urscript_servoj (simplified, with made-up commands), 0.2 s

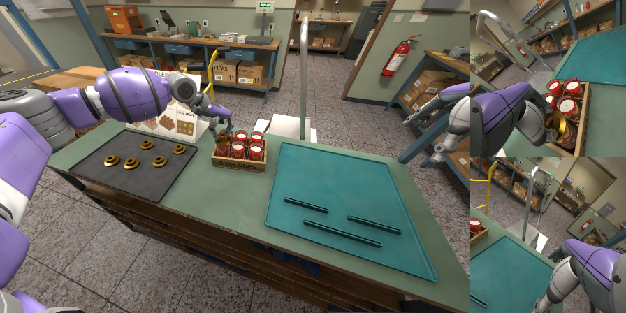R joints 119 66 -79 115 -106 82 -130, 497 -253 307, 0 0 -100, 100 0 0, 96, tips 15 -12 123, 21 106 124, 4 106 125, -13 107 122. L joints 100 57 -85 91 88 -50 -2, 568 222 143, -1 -3 -100, -81 58 -1, 28, tips 15 -23 124, 24 -67 126, 6 -66 125, -10 -43 56. Torso joints 477. Base. Camera 140 26 508, 66 23 -72, 32 -95 0
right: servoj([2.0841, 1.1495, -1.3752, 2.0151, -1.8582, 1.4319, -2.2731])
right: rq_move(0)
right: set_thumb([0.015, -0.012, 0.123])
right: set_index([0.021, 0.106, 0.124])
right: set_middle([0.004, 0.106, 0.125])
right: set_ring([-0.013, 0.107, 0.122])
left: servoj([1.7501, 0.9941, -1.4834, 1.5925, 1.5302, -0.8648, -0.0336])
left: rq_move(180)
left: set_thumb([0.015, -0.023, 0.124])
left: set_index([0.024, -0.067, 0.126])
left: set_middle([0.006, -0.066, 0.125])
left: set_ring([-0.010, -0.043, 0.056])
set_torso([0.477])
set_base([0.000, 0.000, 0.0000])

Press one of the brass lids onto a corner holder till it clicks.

right: servoj([2.0831, 1.1493, -1.3757, 2.0148, -1.8586, 1.4313, -2.2730])
left: servoj([1.7450, 0.9927, -1.4843, 1.5898, 1.5284, -0.8601, -0.0352])
left: rq_move(219)
left: set_thumb([0.019, -0.057, 0.112])
left: set_index([0.021, -0.048, 0.120])
left: set_middle([0.006, -0.052, 0.119])
left: set_ring([-0.010, -0.042, 0.056])
